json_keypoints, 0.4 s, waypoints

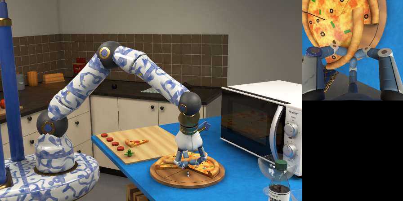R 461 -289 76, 17 30 -94, -21 -92 -34, 15, tips 0 -21 132, 10 8 131, -10 8 131. Base. Camera -159 -1321 579, 41 88 -22, 90 -43 -2
{"arm": {"points": [441.0, -325.1, 188.4, 465.0, -272.7, 81.7, 457.6, -304.6, 70.0], "thumb": [0.0, -21.3, 131.9], "index": [9.5, 7.5, 131.2], "middle": [-10.3, 7.5, 131.0]}, "base": [0.0, 0.0, 0.000]}

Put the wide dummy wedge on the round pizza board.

{"arm": {"points": [429.8, -344.6, 159.4, 457.2, -298.0, 51.8, 448.2, -315.5, 44.0], "thumb": [0.0, -11.3, 125.6], "index": [9.5, -1.3, 128.2], "middle": [-10.7, -0.3, 128.0]}}
